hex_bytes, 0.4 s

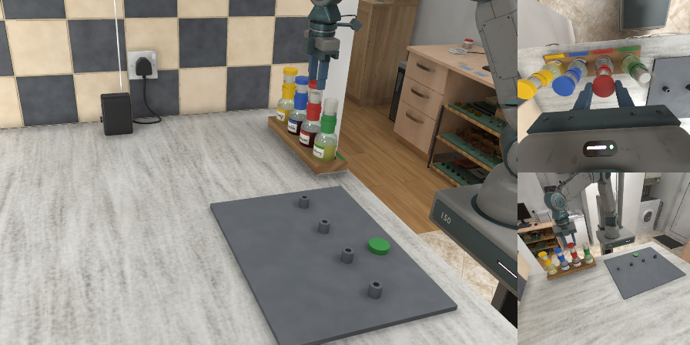R 172 392 1240, 0 100 0, 34 0 -94, 41. Camera 603, 3 47 88, 100 -6 0

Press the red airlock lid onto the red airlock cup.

7FC7FB870800800800B6D
